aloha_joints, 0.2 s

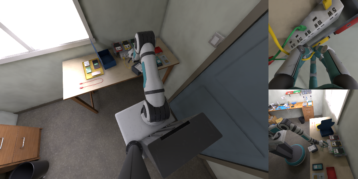R joints 16 58 92 -4 -37 3, 822 -207 958, 89 -22 -39, 38 -11 92, 4, tips 0 -11 146, 11 -4 146, 6 8 145, -6 8 145, -11 -4 146. Torso joints 766. Base. Camera 1 157 1692, 41 -21 -89, -44 -90 0
[0.279, 1.007, 1.605, -0.064, -0.639, 0.052, 0.03, 0.000, -0.011, 0.146, 0.011, -0.004, 0.146, 0.006, 0.008, 0.145, -0.006, 0.008, 0.145, -0.011, -0.004, 0.146, 0.766, 0.000, 0.000, 0.000]

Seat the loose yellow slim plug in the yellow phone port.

[0.280, 1.023, 1.610, -0.096, -0.707, 0.082, 0.12, 0.000, 0.016, 0.125, -0.028, 0.004, 0.110, -0.005, -0.017, 0.125, 0.005, -0.017, 0.125, 0.030, 0.003, 0.107, 0.766, 0.000, 0.000, 0.000]
